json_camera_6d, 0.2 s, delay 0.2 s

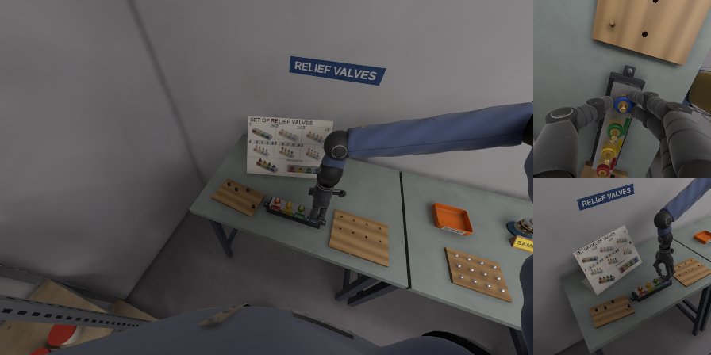R 210 145 852, 0 63 77, -15 76 -63, 26, tips 0 -26 176, 15 20 177, -15 26 178. Base. Camera 823, 0 -64 -77
{"arm": {"position": [0.210, 0.145, 0.852], "rotation": [0.988, 0.121, -0.096, -0.155, 0.764, -0.627], "gripper": 0.026, "thumb": [0.000, -0.026, 0.176], "index": [0.015, 0.020, 0.177], "middle": [-0.015, 0.026, 0.178]}, "base": [0.000, 0.000, 0.000]}

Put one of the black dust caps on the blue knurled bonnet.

{"arm": {"position": [0.190, 0.124, 0.835], "rotation": [0.987, 0.125, -0.098, -0.159, 0.764, -0.626], "gripper": 0.029, "thumb": [0.000, -0.026, 0.177], "index": [0.015, 0.025, 0.178], "middle": [-0.015, 0.026, 0.178]}, "base": [0.000, 0.000, 0.000]}
